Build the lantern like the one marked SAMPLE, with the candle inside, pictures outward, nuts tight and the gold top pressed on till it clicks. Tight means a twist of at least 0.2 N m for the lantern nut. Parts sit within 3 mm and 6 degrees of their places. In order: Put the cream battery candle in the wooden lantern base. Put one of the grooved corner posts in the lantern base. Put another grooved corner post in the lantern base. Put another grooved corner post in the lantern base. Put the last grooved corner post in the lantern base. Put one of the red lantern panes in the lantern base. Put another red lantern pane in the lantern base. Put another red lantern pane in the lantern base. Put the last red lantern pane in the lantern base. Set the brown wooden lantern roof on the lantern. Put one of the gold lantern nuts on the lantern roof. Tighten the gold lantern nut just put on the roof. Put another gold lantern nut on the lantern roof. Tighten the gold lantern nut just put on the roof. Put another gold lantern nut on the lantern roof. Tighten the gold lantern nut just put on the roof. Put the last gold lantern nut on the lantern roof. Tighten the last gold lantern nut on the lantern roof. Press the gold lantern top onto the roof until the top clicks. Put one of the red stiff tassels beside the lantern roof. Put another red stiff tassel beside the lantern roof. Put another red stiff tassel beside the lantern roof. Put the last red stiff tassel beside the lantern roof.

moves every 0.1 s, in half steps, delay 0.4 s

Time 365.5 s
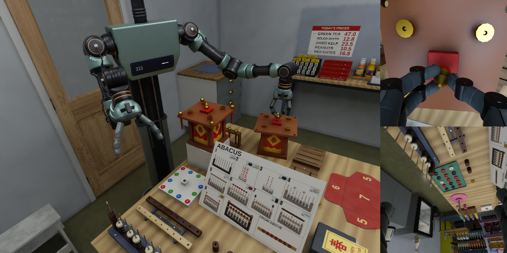C531 R449601394528582451587500550126t500425646i512574647m488574647e406613467 L608641499495600503591506460006t500511645i512487647m488488647e555591552

L496506501
L497506500
L497506500
L497506500
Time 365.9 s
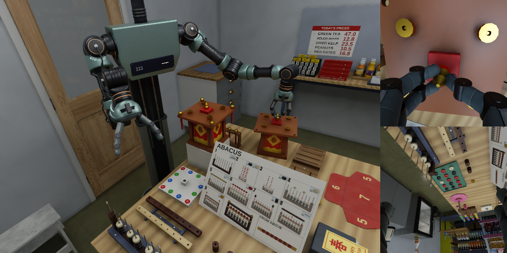C531 R449601394528583451587500550126t500425646i512574647m488574647e406613467 L608643499493600504591508460005t500509644i512487647m488488647e554591552

L496506501t500475486i500529483
L496508501
L497512503
L499516501
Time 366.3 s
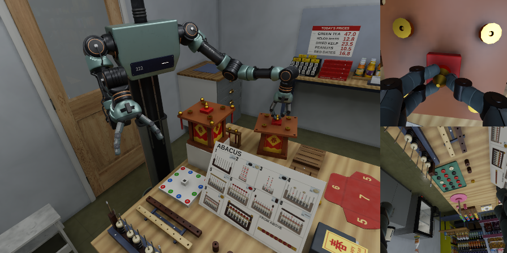C531 R449601394528583451587500550126t500425646i512574647m488574647e406613468 L608645499493600504591508460005t500509644i512487647m488488647e554592551

L499520501
L499522501
Lt500473483i500525488m500525487
hold
